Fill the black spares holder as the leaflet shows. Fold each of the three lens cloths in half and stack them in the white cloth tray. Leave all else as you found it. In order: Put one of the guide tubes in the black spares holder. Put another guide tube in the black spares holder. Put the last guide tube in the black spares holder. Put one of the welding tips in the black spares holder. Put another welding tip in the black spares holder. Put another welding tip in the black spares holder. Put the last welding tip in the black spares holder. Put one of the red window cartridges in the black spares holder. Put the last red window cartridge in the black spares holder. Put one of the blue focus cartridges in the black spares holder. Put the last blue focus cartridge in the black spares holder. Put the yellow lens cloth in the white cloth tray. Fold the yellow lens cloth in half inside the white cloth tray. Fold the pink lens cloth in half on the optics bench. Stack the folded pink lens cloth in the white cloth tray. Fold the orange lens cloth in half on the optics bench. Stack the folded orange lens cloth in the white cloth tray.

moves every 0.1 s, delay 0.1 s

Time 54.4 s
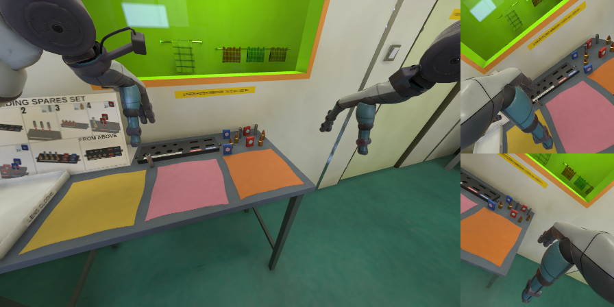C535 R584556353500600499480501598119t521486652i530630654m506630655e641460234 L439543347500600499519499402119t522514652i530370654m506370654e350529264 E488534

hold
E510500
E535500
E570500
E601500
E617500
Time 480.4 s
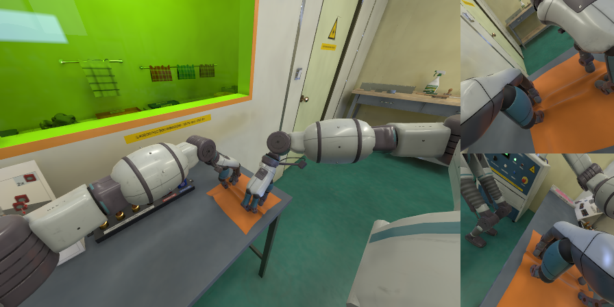C532 R524622349499600500425500434023t522537652i530578654m506581654e640540326 L499621381500600500425500434020t522462652i530422654m506420653e406567277 E458532

Rt500504500i500498500m500498500 Li500502500
Lt500499500
Rt500502500 L499504500
Rt500501500 Lt500501500i500501500
Rt500499500i500499500 Lt500502501i500500501m500500501
hold
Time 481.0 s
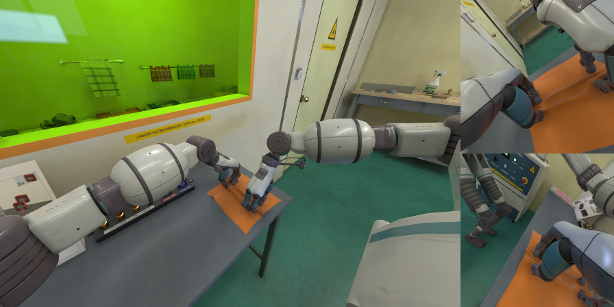C532 R524622349499600500425499434018t522539652i530577654m506579654e640540326 L499621381500600500425501434019t522461652i530423654m506420654e406567277 E458532

Rt500498501i500500501m500500501 L499504501t500503501i500499501
L499504501t500502501m500501500
Rt500498501 Li500499500
Rt500499500m500499500
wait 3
Lt500499500i500502500m500501500
L499503500t500495499i500504499m500503500
Lt500494499i500505499
Li500505499
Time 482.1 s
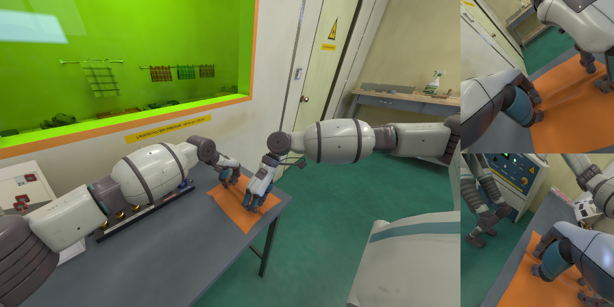C532 R524622349499600499425499434018t522538652i530576655m506578654e640540326 L499621381500600500425500434017t522460653i530423654m506422654e406567277 E458532

Lt500495499i500505499m500502500
Lt501495499i500505499m500502499
Lt501496499
Lt501496499i500505499m500502500
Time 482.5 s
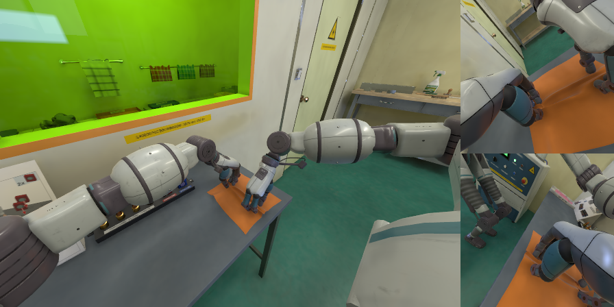C532 R524622349499600499425499434018t522538652i530577655m506578654e640540326 L499621381500600500425500434010t521456652i530426654m506426654e406567277 E458532

Lm500501500
hold
Li500504499m500501500
L499503501
Lt501498500
hold
Li500503500m500501500
Lt500498500
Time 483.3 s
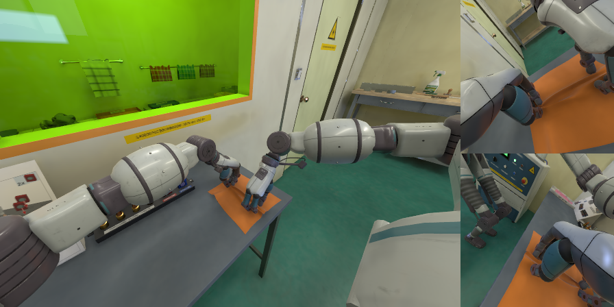C532 R524622349499600499425499434018t522538652i530576655m506578654e640540326 L499621381500600500425500434004t522453651i530429653m506428654e406567277 E458532

Lm500501500
L498503500t500498500i500502500m500501500
Lt500497500i500502500m500502500
hold
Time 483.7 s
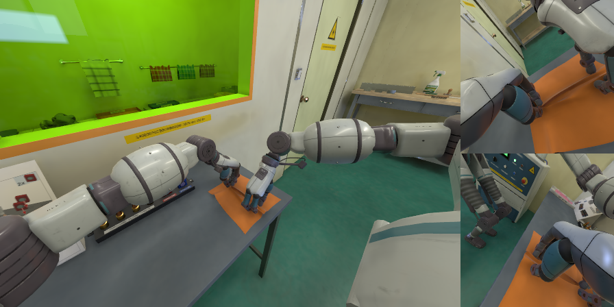C532 R524622349499600499425499434018t522538652i530576655m506578654e640540326 L499620381500600500425500434001t522452652i530432654m506429654e406567277 E458532

Lt500497499i500503499m500502500
Lt500496499m500502500
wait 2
Li499504499
L500500501m500501500
hold
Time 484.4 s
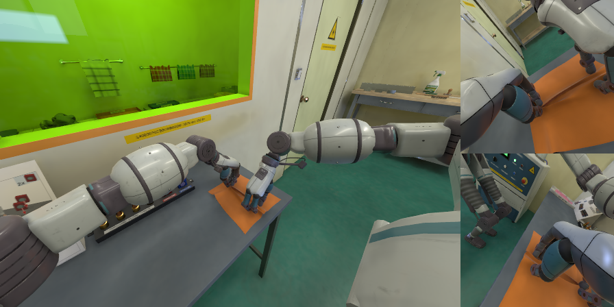C532 R524622349499600499425499434018t522538652i530576655m506578654e640540326 L499620381500600500425500434000t521451652i530432654m506432654e406567277 E458532

L499498500t501496499i500504499
L499495500m500501500
L499491500t501495499
L501489500i500504499
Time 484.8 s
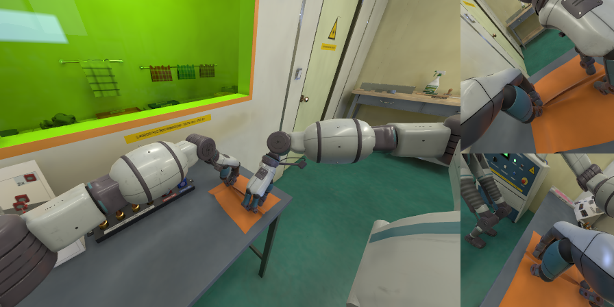C532 R524622348499600499425499434018t522538652i530576655m506578654e640540326 L499619381500600500425500434000t521451652i530432654m506432654e406566277 E458532

L501488500i500505499
L501488499t501495498m500502499
L501488499t501494498
L501489499i500505498
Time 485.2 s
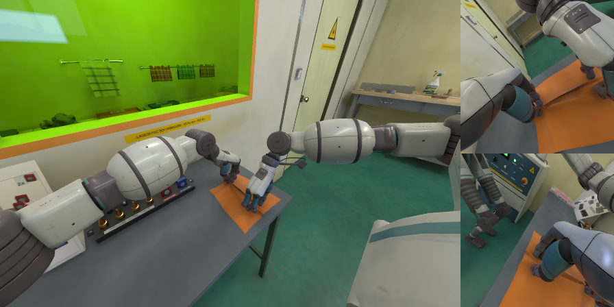C532 R524622348499600499425499434018t522538652i530576655m506578654e640540326 L499614381500600500425500434000t521451652i530433654m506433654e405564277 E458532

L501491500
L501494500
L501497500
hold
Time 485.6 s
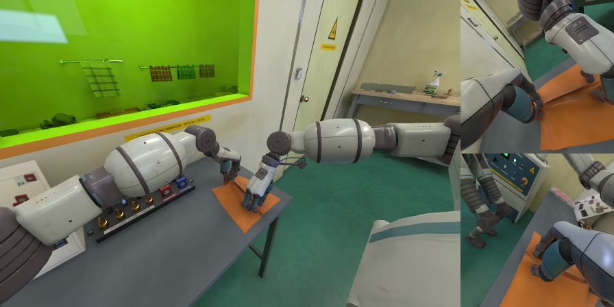C532 R524622348499600499425499434018t522538652i530576655m506578654e640540326 L499610380500600500425500434000t521451652i530433654m506434653e405562277 E458532

L500500501
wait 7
Rt500497501i500502500m500502500
Rt500491501i500510501m499509501
R500503500t500483501i500518500m500515500 L500501501
R500502500t500481501i500519500m500515500
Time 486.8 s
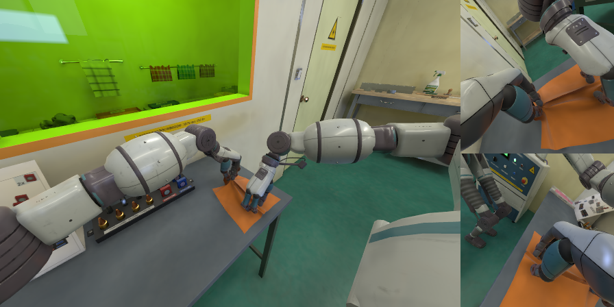C532 R524622349499600499425499434024t522537653i530579654m506583655e640540326 L499610380500600500425500434000t521451652i530433654m506434653e405562277 E458532

Rt500482500i500518500m500511500
Rt500485500i500512500m500507500
Rt500488500m500503500
Rt499492500m500502500
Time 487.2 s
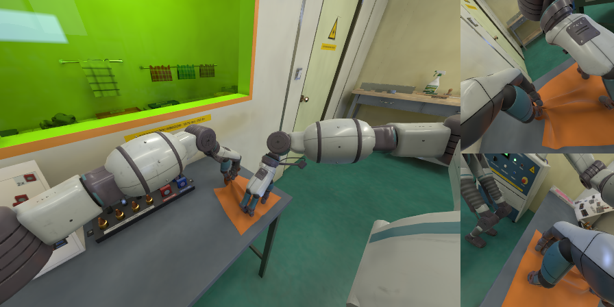C533 R524622348499600500425499434059t522518653i530599654m506597654e640540326 L499610380500600500425500434000t521451652i530433654m506434653e405562277 E458532

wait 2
Rt500503500i501500500m500499500
Rt500508500i500496500m500498500
Rt500510500i500495500
Rm500498500
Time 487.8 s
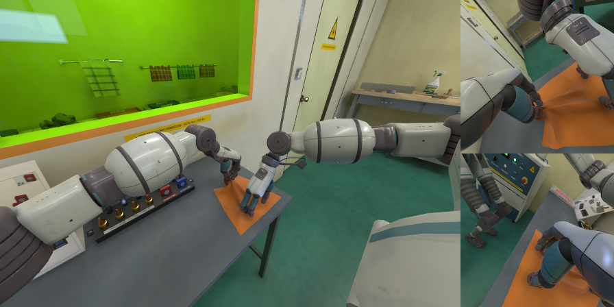C533 R524622349499600500425499434059t521518653i530599654m506596654e640540326 L499610380500600500425500434000t521451652i530433654m506434653e405562277 E458532

Ri500496500m500498500
Rt501500500i500501500m500500501
Ri500501500
Rm499500500
hold
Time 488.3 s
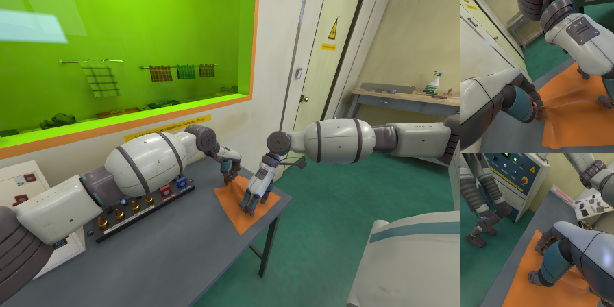C533 R524622349500600500425500434053t521521653i530596654m506594655e640540326 L499610380500600500425500434000t521451652i530433654m506434653e405562277 E458532

hold
Rm501500500
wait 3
R500500500
R500499500
R500497500t500498500m500503500
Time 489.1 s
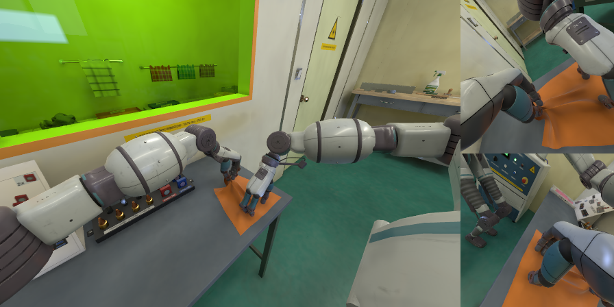C533 R524622348500600500425499434054t522521653i530597654m506594655e640540326 L499610380500600500425500434000t521451652i530433654m506434653e405562277 E458532

R500496500
hold
hold
hold
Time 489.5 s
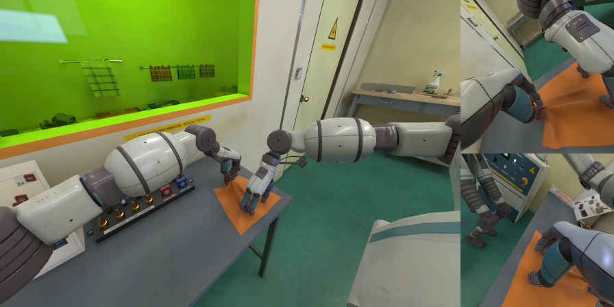C533 R524621348499600500425499434057t522519653i530597654m506597655e640540326 L499610380500600500425500434000t521451652i530433654m506434653e405562277 E458532

R500500500t500502500i500499500m500498500
Rt500506500i500495500m500495500
Rt500509500i500492500m500491500
Rt500509500i500490500m500495500
Rt500503500i500496500m500495500
Rt499502500i500496500m500496500
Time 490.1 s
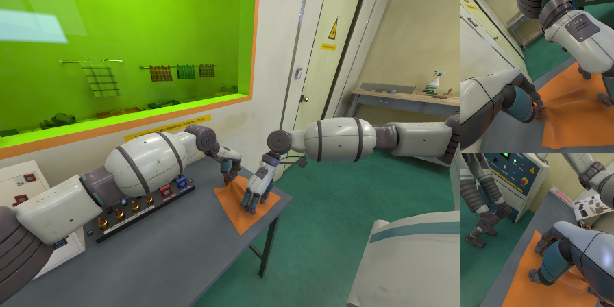C533 R524621348499600500425499434041t522527653i530589654m506589655e640539326 L499610380500600500425500434000t521451652i530433654m506434653e405562277 E458532

Rt500499500i500499500m500499500
Rt500503500i500497500m500499500
Rt500502500i500499500m500499500
hold
Rt500505499i500497499m500497499
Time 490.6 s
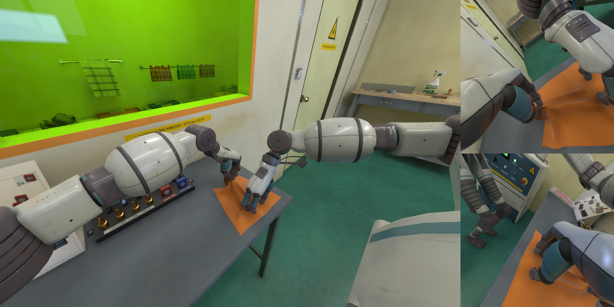C533 R524621348499600500425499434035t522530653i530585654m506586655e640539326 L499610380500600500425500434000t521451652i530433654m506434653e405562277 E458532

Rt500501500i500500501m500499500
Ri500501500
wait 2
Rt500499500
hold
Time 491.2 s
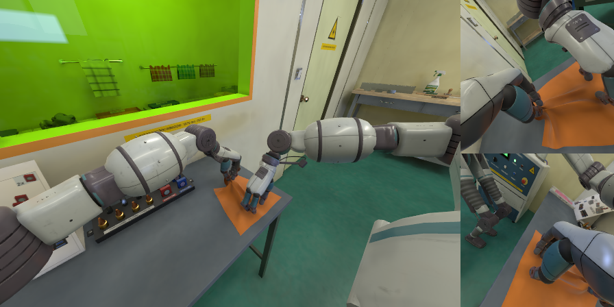C533 R524621348499600500425499434033t522531653i530585654m506585654e640539326 L499610380500600500425500434000t521451652i530433654m506434653e405562277 E458532

R500501500
R500502500
R500502500
R500502500
hold
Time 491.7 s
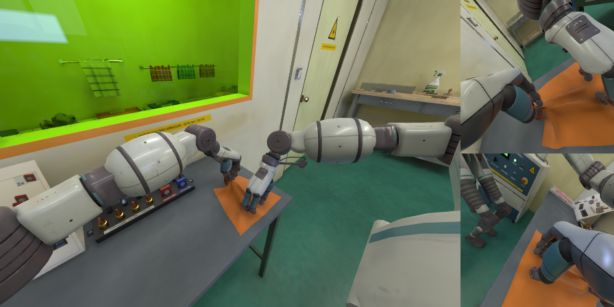C533 R524622348499600500425499434034t521531653i530585654m506585654e640540326 L499610380500600500425500434000t521451652i530433654m506434653e405562277 E458532

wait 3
R500501500
R500503500
R500503500
R500504500
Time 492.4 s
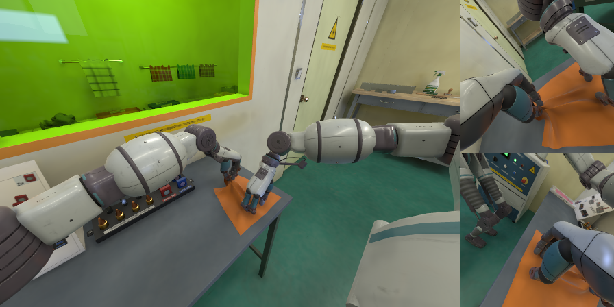C533 R524622349499600500425499434034t521531653i530586654m506585654e640540326 L499610380500600500425500434000t521451652i530433654m506434653e405562277 E458532

R500503500
hold
Rm499500500
Ri500499501
Rm499501500
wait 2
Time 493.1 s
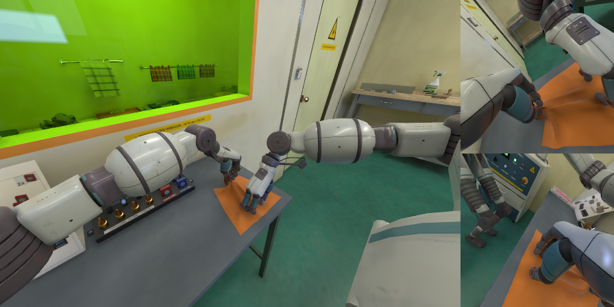C532 R524622348499600500425499434034t521530653i530585655m505585655e640540326 L499610380500600500425500434000t521451652i530433654m506434653e405562277 E458532

Rt500501500i500497500m501498500
R500503500500500500500t500505500i500494500m501495500
Ri500493500
R501503501500500500500i500493499m500495500
R501503501500500500500t500504500m500495500
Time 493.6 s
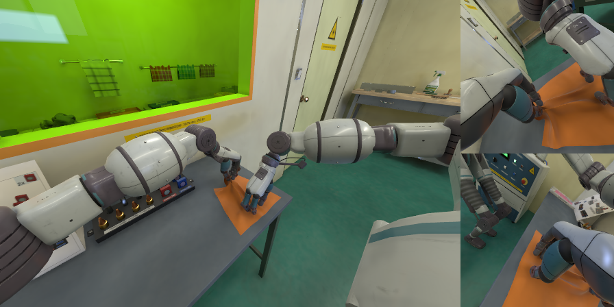C532 R524622348499600499425498434027t522534653i530582656m506581655e640540326 L499610380500600500425500434000t521451652i530433654m506434653e405562277 E458532

Ri500496499
R501503501t500504500
Rt500500499i500499500
Rt500503499i500496499m500498499
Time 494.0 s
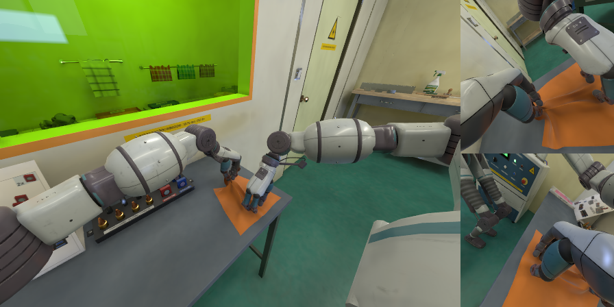C533 R524622349499600499425499434019t522538653i530578655m506577655e640540326 L499610380500600500425500434000t521451652i530433654m506434653e405562277 E458532

Rt500507498i500493498m500497499
hold
hold
hold
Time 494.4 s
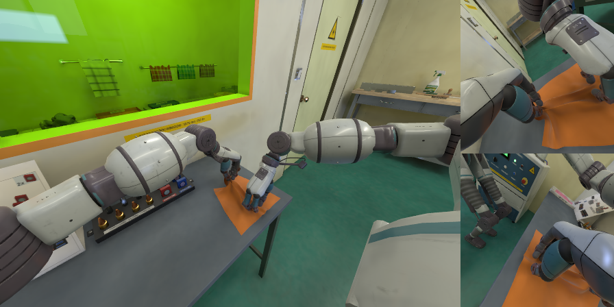C533 R524622349499600499425499434012t521541652i530572653m506574654e640540326 L499610380500600500425500434000t521451652i530433654m506434653e405562277 E458532

Ri500499500
Rm500499500
Rt501503500
R500502500
hold
R500500500t500501500
Rt500500501i500501501
R499499499t500498501
R500496499i500501501m500500501
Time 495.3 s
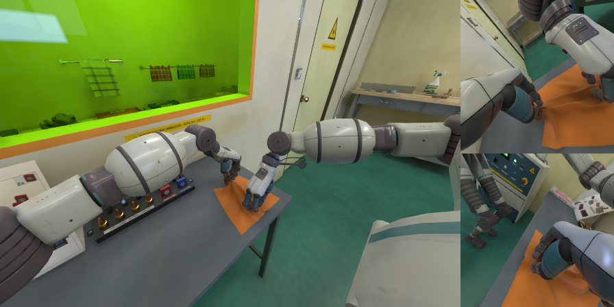C533 R524622348499600499425499434009t522543652i530572654m506573654e640540326 L499610380500600500425500434000t521451652i530433654m506434653e405562277 E458532

R500496500
hold
Rt500498500i500504500m500503500
hold
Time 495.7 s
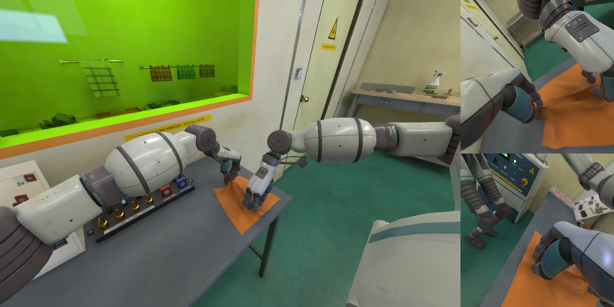C533 R524621348499600499425498434011t522541653i530572654m506573654e640539326 L499610380500600500425500434000t521451652i530433654m506434653e405562277 E458532

hold
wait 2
R499500499t500497500i500503500m500503500
Rt500493500i500506500m500507500
R498500498
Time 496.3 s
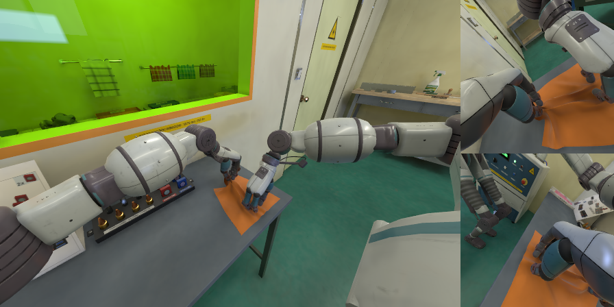C533 R524621348499600499425498434017t521539653i530577654m506577654e640539326 L499610380500600500425500434000t521451652i530433654m506434653e405562277 E458532

R498500498
R497500498
R498500499
hold
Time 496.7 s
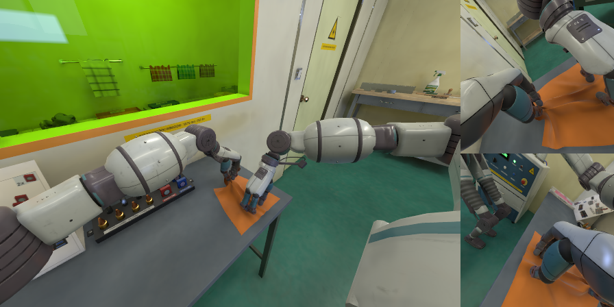C533 R523621348499600499425498434029t521533653i530582654m506583654e640540326 L499610380500600500425500434000t521451652i530433654m506434653e405562277 E458532

hold
R500501500
hold
R500502500
R500502500
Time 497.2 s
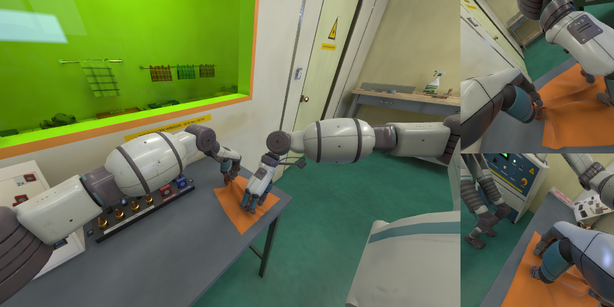C533 R523621347499600499425498434029t521533653i530582654m506583654e640540326 L499610380500600500425500434000t521451652i530433654m506434653e405562277 E458532

hold
hold
hold
R500501500
R500502500
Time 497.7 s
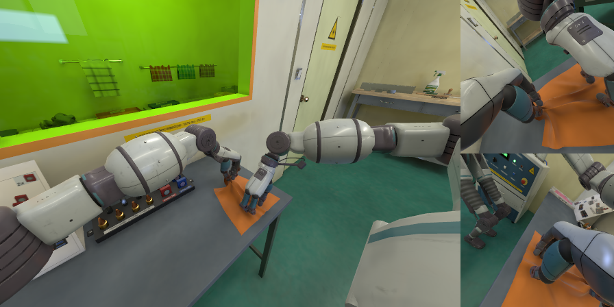C533 R523622347499600499425498434029t521533653i530582654m506583654e640540326 L499610380500600500425500434000t521451652i530433654m506434653e405562277 E458532

R500504500
R500504500i500501500
R500505500t500500501
R500504500
Rt500503500i500498500m500499500
Rt501506499i500496500m500497500
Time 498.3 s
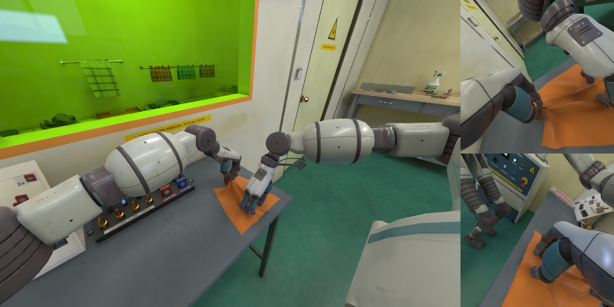C532 R523622348499600500425499434028t521534653i530582654m506583654e639540327 L499610380500600500425500434000t521451652i530433654m506434653e405562277 E458532

Rt501505499i500497500
Rt500504499
R500504500t500502500
hold
Rt500501500i500499500
Ri500499500
hold
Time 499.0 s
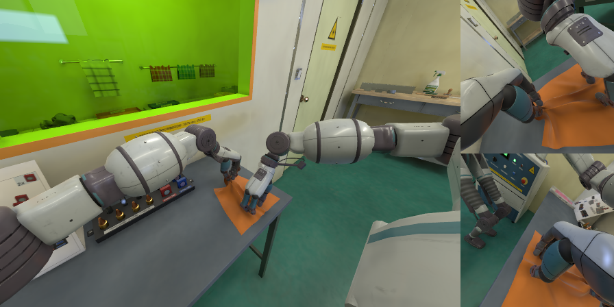C532 R523622348499600499425499434025t521534653i530581655m506580654e639540327 L499610380500600500425500434000t521451652i530433654m506434653e405562277 E458532

Rt500502500i500498500
R500504500500500500500t500506499i500496499m500499499
Rt501508498i500494498m500498499
Rt501509498m500498499
Ri500496499
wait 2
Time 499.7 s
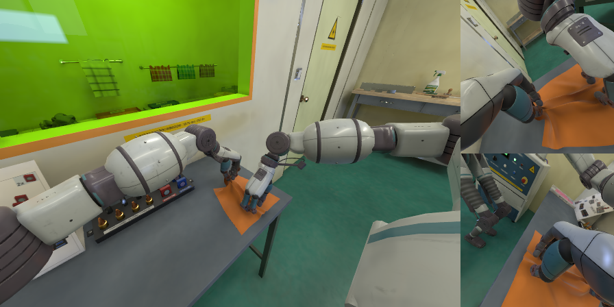C533 R523622348499600500425499434020t521537653i530577653m506578653e639540326 L499610380500600500425500434000t521451652i530433654m506434653e405562277 E458532

hold
Rm500499500
hold
hold
Ri500499500
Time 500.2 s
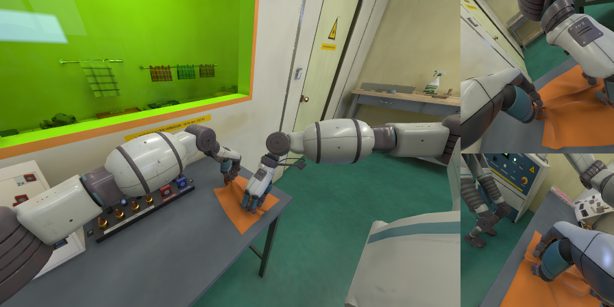C533 R523622348499600500425499434016t522540652i530576653m506578653e639540326 L499610380500600500425500434000t521451652i530433654m506434653e405562277 E458532

R500503500
R500503500t500501500i500499500m500499500
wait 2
Rt500501500
hold
R500500500t500500501
Rt500496501i500503501m500503501
R500497500t499491501i500507501m500506501
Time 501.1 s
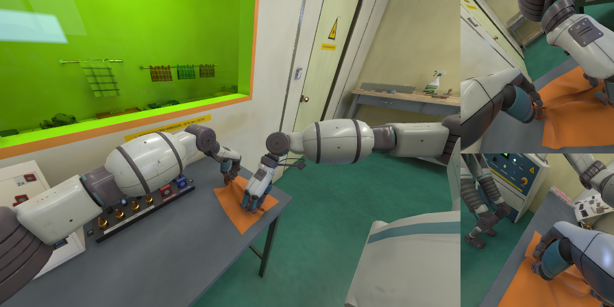C533 R523622347499600499425499434011t522544652i530574653m506576653e639540326 L499610380500600500425500434000t521451652i530433654m506434653e405562277 E458532

R501494500t499489501i500509501m500506501
R500490500i500507501
R500487500t500496501i500503501
R500489500
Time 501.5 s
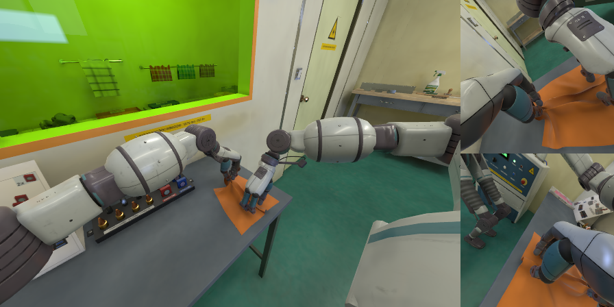C533 R523619347499600499425499434029t521533653i530583654m506583654e640539326 L499610380500600500425500434000t521451652i530433654m506434653e405562277 E458532

R501494500500500499500
hold
hold
hold
hold
